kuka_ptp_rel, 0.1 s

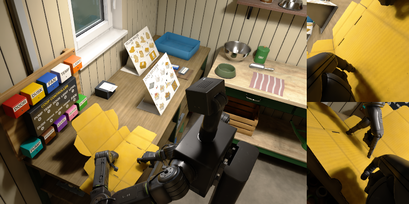R joints 6 34 -61 128 -18 -63 52, 351 -29 5, 24 10 -97, 89 38 26, 32, tips 13 9 91, 13 70 92, 5 37 63, -9 34 56, -18 33 50. L joints 49 37 -71 93 72 -48 -40, 503 72 10, 18 2 -98, -14 99 0, 63, tips 13 12 103, 13 -90 103, 5 -37 63, -9 -34 56, -18 -33 50. Torso joints 795. Base. Camera -116 712 1210, 39 -66 -64, -83 -55 6

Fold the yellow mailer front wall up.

R: PTP_REL {A1 0.44, A2 -0.17, A3 0.18, A4 -0.42, A5 0.53, A6 0.14, A7 -0.19}
R: GRIP(31.7)
L: GRIP(47.4)
